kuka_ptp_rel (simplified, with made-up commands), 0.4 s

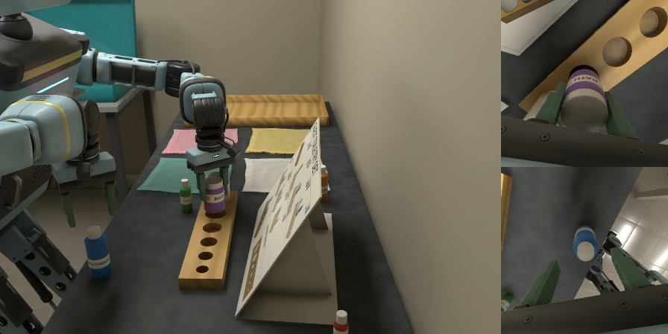R joints 122 52 -101 144 -90 83 -39, 306 -193 148, -1 -1 -100, -76 -65 1, 72. L joints 103 17 -87 88 80 -88 20, 511 41 88, 1 -1 -100, -77 -64 0, 49. Torso joints 431. Base. Camera 745 -1011 624, -12 91 -40, 99 12 -2

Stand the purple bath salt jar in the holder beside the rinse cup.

L: PTP_REL {A1 -0.73, A2 -0.31, A3 -0.34, A4 -0.93, A5 -0.67, A6 0.70, A7 -0.53}
L: GRIP(44.8)
